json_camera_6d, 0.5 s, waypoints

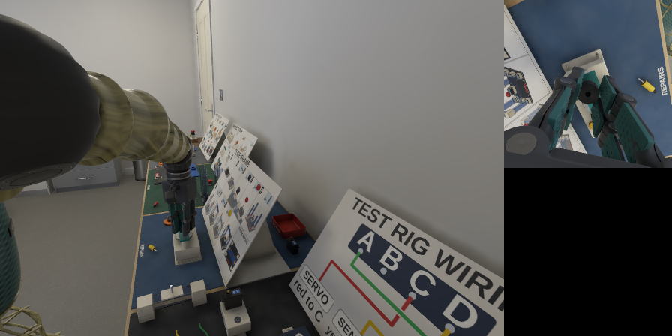R -200 167 731, 0 94 33, -94 -11 31, 22. Camera 520, 1 -94 -34
{"arm": {"position": [-0.200, 0.167, 0.731], "rotation": [-0.330, 0.308, -0.892, -0.944, -0.112, 0.311], "gripper": 0.022}}

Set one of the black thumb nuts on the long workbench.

{"arm": {"position": [-0.215, 0.167, 0.706], "rotation": [-0.909, 0.129, -0.397, -0.418, -0.302, 0.857], "gripper": 0.013}}
